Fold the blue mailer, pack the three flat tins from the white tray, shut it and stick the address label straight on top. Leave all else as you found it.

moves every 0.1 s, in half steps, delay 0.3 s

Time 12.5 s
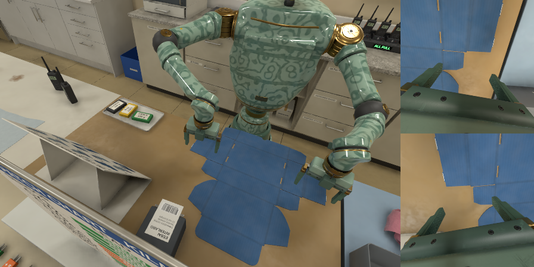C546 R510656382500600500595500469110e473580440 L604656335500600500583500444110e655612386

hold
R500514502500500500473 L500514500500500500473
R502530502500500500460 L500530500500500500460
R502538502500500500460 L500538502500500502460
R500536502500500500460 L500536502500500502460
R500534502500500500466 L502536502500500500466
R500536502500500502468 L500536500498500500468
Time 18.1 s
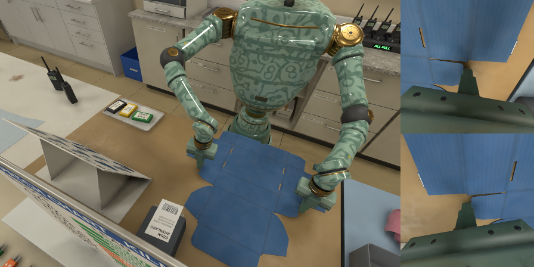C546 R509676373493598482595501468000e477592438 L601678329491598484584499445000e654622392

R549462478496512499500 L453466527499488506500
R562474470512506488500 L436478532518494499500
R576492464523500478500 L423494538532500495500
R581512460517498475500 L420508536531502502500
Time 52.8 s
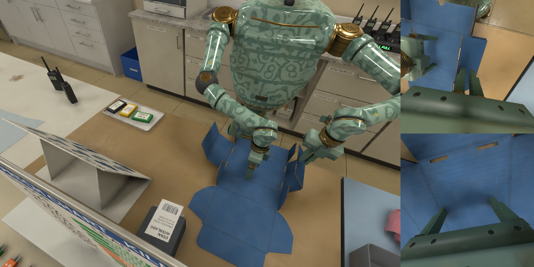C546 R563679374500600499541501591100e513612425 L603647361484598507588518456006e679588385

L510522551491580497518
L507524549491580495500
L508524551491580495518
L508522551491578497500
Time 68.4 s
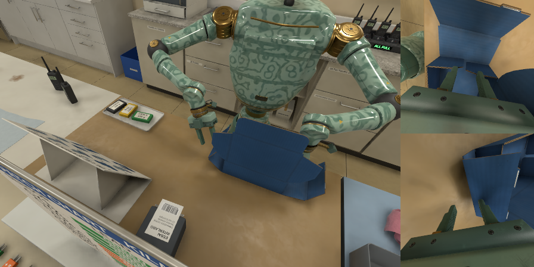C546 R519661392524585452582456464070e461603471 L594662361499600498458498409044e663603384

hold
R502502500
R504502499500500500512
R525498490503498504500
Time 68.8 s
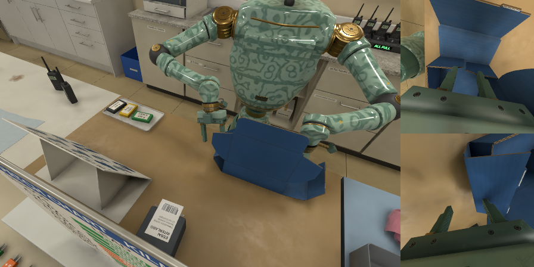C546 R522658390512585448585464462070e463604467 L594662361499600498458498409044e663603384

R548496481505498507495
R559502475503498504500
R555510478497498496468
R549512478
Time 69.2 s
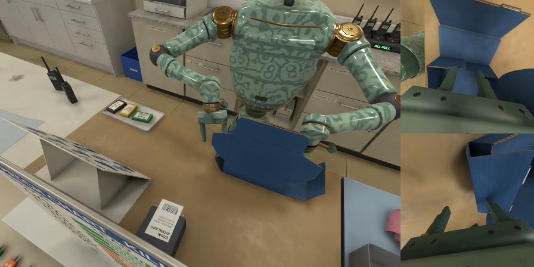C546 R525657389511585449586466462082e465606462 L594662361499600498458498409044e663603384

R548508481500500498496
R544512481503500506500
R532522483508498515494
R513530482512498525500e542496445
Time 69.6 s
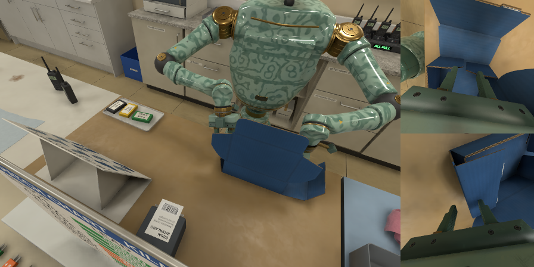C546 R536658384512585448586464462046e472610454 L594662361499600498458498409044e663603384

R497534480515500532493e545492447
R487536480515500534500
R485536482513500530495
R484534488510500525500
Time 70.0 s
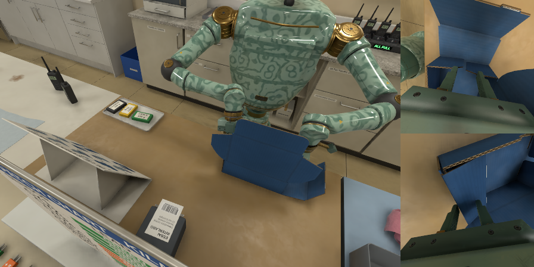C546 R541662381502588453589478461034e480610444 L594662361499600498458498409044e663603384

R485534492509500521497
R482532499509500519500
R476530504506500515500
R475524508503500510500
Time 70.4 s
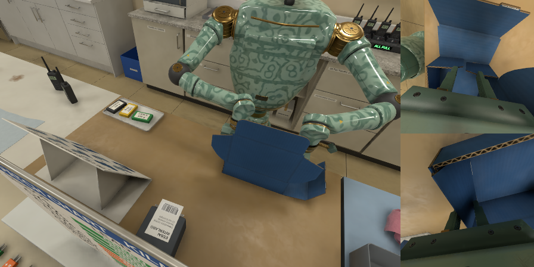C546 R539669378484591461592499460026e488610437 L594662361499600498458498409045e663603384

R473516510503500506500
hold
R484510504
hold
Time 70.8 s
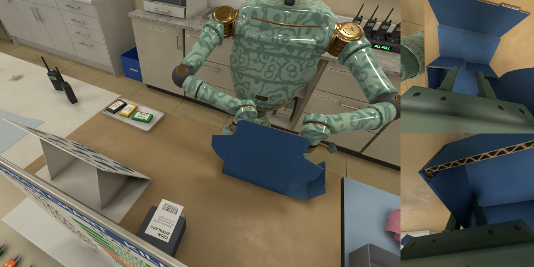C546 R536673379477590463592507460027e488611438 L594662361499600498458498409045e663603384

hold
hold
hold
hold
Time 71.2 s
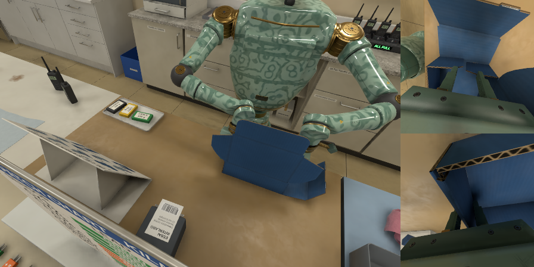C546 R535673379477590463592507461027e488611438 L594662361499600498458498409045e663603384

hold
hold
hold
hold
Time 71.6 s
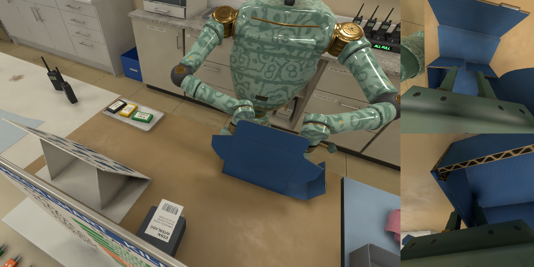C546 R535673379477590464592507461027e488611438 L594662361499600498458498409045e663603384

hold
hold
hold
R492510499503500504496
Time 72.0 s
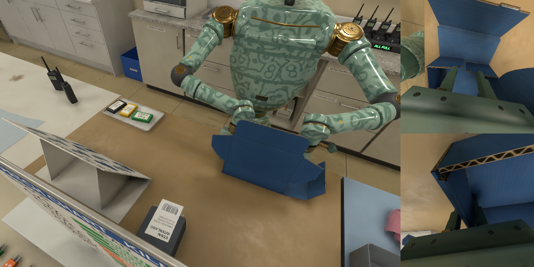C546 R535673380477590464592507461027e488611438 L594662361499600498458498409045e663603384

R491516495503498504500
R491518495500498502496 L503524504
R491518495
R491518497
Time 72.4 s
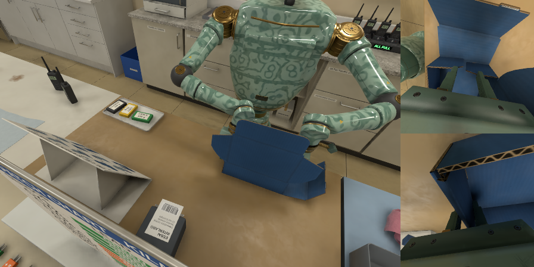C546 R535674379477590464592508461024e488612438 L594662362499600498458498409045e663603384

R492522499
R493526497
R497530496502500502505
R501532494
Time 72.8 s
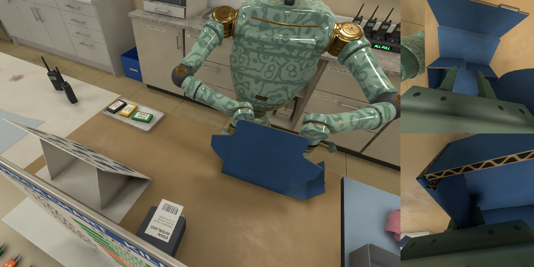C546 R535675379477590463592508462020e489612438 L594662362499600498458498409045e663603384

R503532491
R503532491
R501530492497504507489
R503526491496504503500
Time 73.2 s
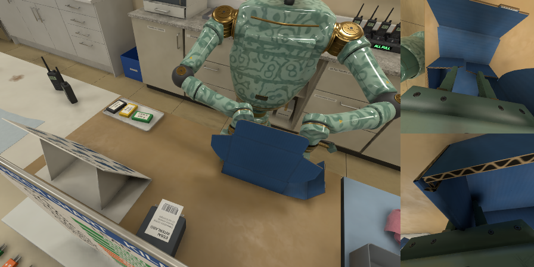C546 R535676379479591465593507463026e489613438 L594662362499600498458498409045e663603384

R503520491494504499491
R502514490491506497500
R503510491492504499500
R503510491494502501500
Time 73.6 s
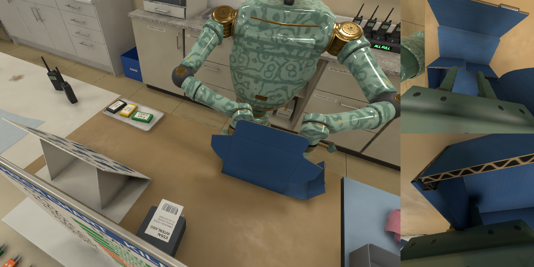C546 R536677379482592464593504463012e488613439 L594662362499600498458498409045e663603384

hold
hold
L505502505504496497500
L509480509504488499500
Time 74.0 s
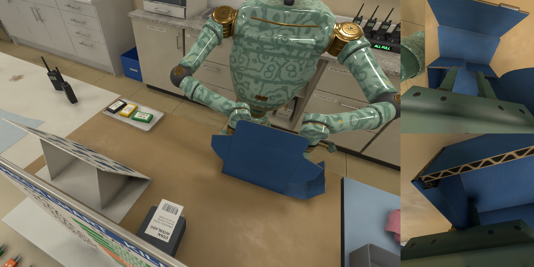C546 R536677379485592463592499461009e487613440 L594662362499600498458498409045e663603384

L520458511503474504500
L530448512501462510495
L531460502498448514500
L527478488497438519493
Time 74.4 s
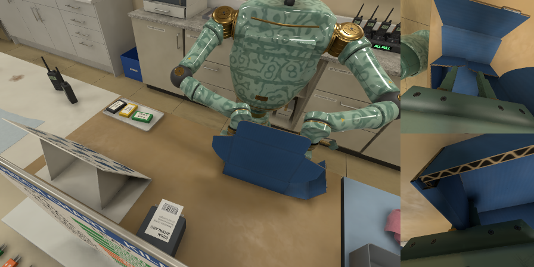C546 R537677378486592463593499462009e487613440 L597658363499600499467498406045e667600384

L522488483497432521500
L522492483497432523497
L521490481497432523500
L521490481497432521496
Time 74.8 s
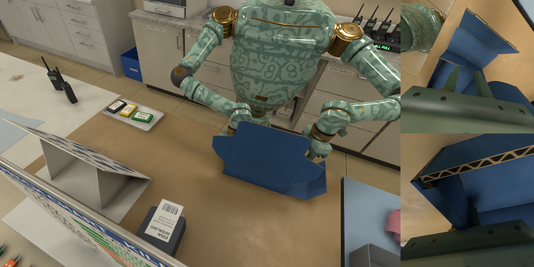C546 R537677378486592463593499462009e487613440 L602652362487599493510495401036e678596387

L523492480497432521500
L525492480495432521496
L527492478497432521500
L531492475499434522491
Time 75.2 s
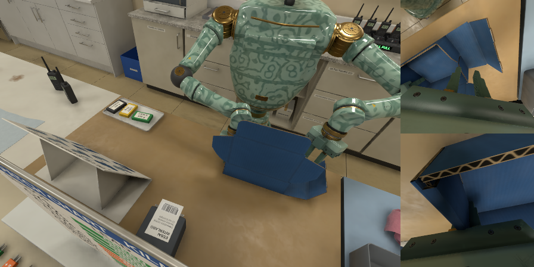C546 R537677378486592463593499462009e487613440 L607650359478596482557497418029e687596392

L543498465506442523500
L558506455512456527491
L569520449520476527500
L571532447526494528495
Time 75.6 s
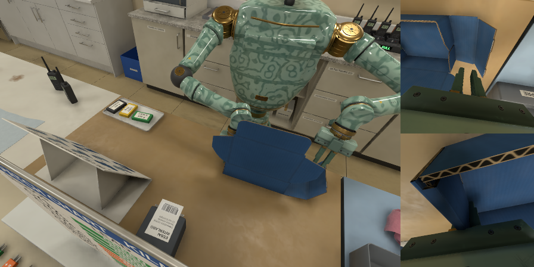C546 R537677378486592463593499462009e487613440 L614648353474592470588509453016e695595397

L553558460531504534500
L529578477531508534500
L511558490519506521500
hold
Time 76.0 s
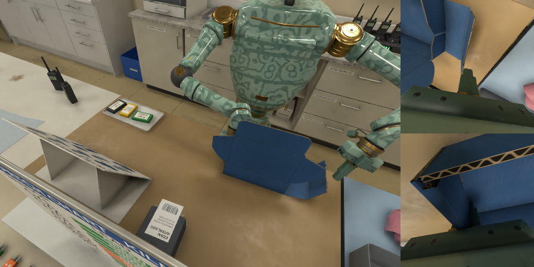C546 R537677378486592463593499462009e487613440 L628655343457589484587536466000e701596403

hold
L500500500500500500500
hold
hold
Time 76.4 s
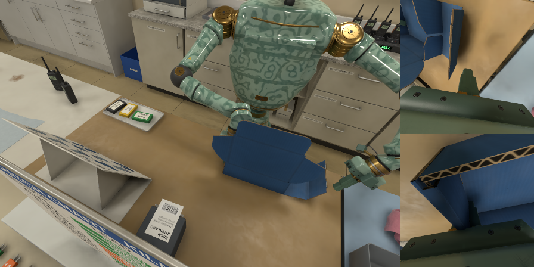C546 R537677378486592463593499462009e487613440 L629663342448585493582547467000e699600403

hold
hold
L498500502
hold
hold
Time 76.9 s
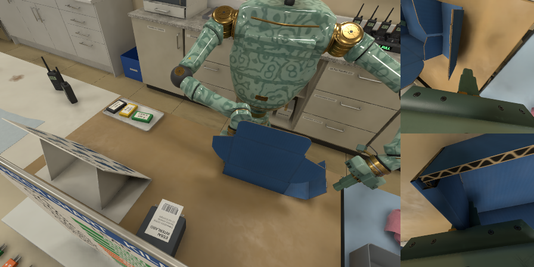C546 R537677378486592463593499462009e487613440 L629663342448585493582547467000e699600403

hold
L483514511502498500500
L469530521
L463534522502500502500
L466526517502500502500
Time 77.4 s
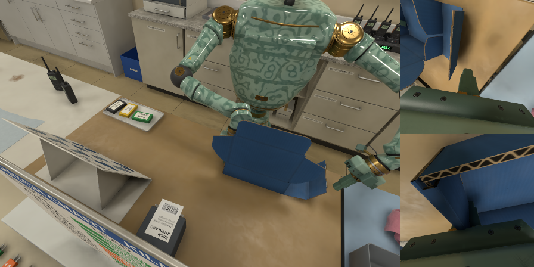C546 R537677378486592463593499462009e487613440 L629663343448585493582547467000e699600403

L470520513
L471510510500500500510
L475496510496498501508
L477482509492496499519
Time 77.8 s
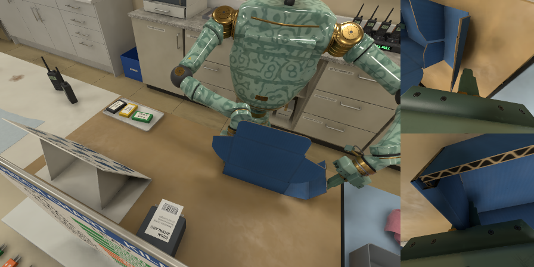C546 R537677378486592463593499462009e487613440 L621669347448585494582548469000e696604402

L479472509486494498500
L477466509481492497540
L475466512481492493533
L470470513480494491524
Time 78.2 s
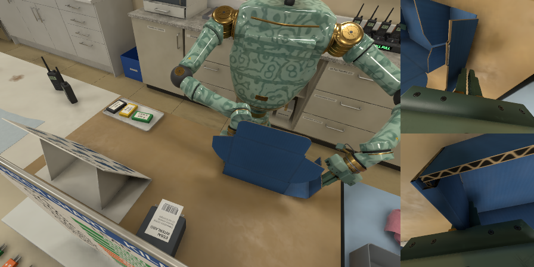C546 R537677378486592463593499462009e487613440 L616667349448585490583547468025e697603402

L460478514484496490500
L450484518491498491497
L446494520
L444504520500500498481
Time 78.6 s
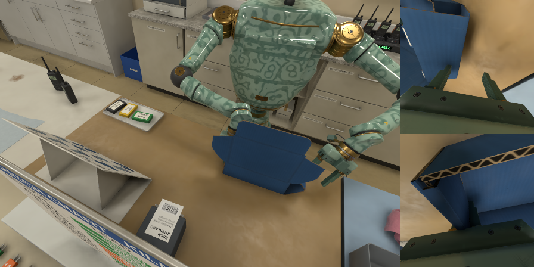C546 R537677378486592463593499462009e487613440 L611661351454585474587537467077e697602401

L446508520500500502500
L452510517503500504490
L458510516500502500500
L464512514497502492496
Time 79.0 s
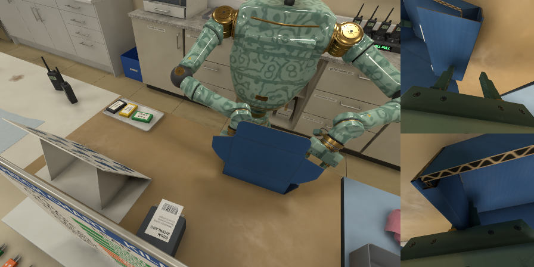C546 R537677378486592463593499462009e487613440 L599660355456585471588534467055e689606397

L475522508493500479500
L488534498489500467492
L499540490486500464500
L501544490489500467494
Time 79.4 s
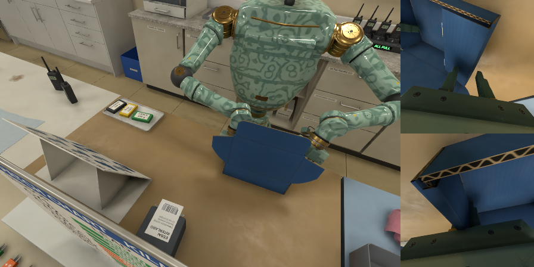C546 R537677378486592463593499462009e487613440 L591662359458586470589531466041e682609394

L502540490490500471500
L503538491491500477497
L511532492493500481500
L517536491496500486500
